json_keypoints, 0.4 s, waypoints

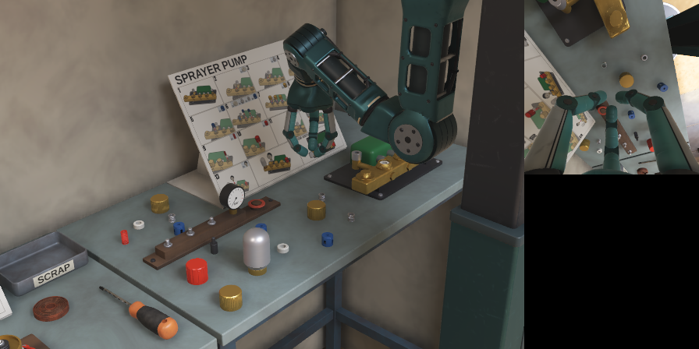R 358 -33 136, 0 -1 -100, -61 80 -1, 16, tips 0 -18 152, 14 8 152, -14 8 152. Base. Camera -550 897 707, 68 -59 -44, -67 -74 -3
{"arm": {"points": [357.3, -32.2, 255.8, 368.6, -47.9, 136.0, 346.5, -19.0, 135.6], "thumb": [0.0, -17.7, 152.4], "index": [13.7, 7.9, 151.6], "middle": [-13.9, 8.0, 151.5]}, "base": [0.0, 0.0, 0.000]}

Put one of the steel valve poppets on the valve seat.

{"arm": {"points": [403.3, 125.8, 255.1, 419.1, 113.2, 135.2, 387.4, 137.4, 135.1], "thumb": [0.0, -17.9, 153.0], "index": [15.4, 8.8, 152.2], "middle": [-15.7, 8.9, 152.2]}}
